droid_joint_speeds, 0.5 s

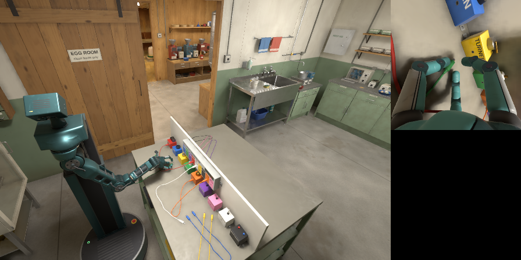R joints -91 23 91 39 -88 41, -24 574 892, -16 81 -57, 79 45 41, 27, tips 0 -22 153, 19 11 153, -19 11 152. Torso joints 644. Base. Camera 991 199 1943, -71 42 -56, 49 87 3

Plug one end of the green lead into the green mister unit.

[0.00, 0.00, -0.10, 0.00, 0.08, -0.06, 0.90, 0.000, 0.019, 0.000, -0.017, -0.009, 0.000, 0.015, -0.009, -0.001, 0.000, 0.000, 0.000, 0.000]
